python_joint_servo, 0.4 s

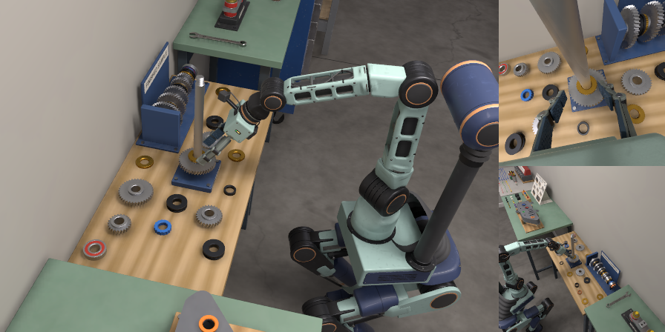R joints -25 -4 -37 112 -8 35 8, 533 -132 120, 56 -16 -81, -28 -96 0, 75. Torso joints 13. Base. Camera 639 1014 1136, -15 -72 -68, -99 12 9
arm.servo_j([-0.439, -0.072, -0.652, 1.961, -0.131, 0.613, 0.137])
arm.gripper.move(0.075)
torso.move(0.013)
base.move(0.000, 0.000, 0.000)

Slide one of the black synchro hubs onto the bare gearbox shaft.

arm.servo_j([-0.562, -0.108, -0.612, 1.993, -0.229, 0.623, 0.266])
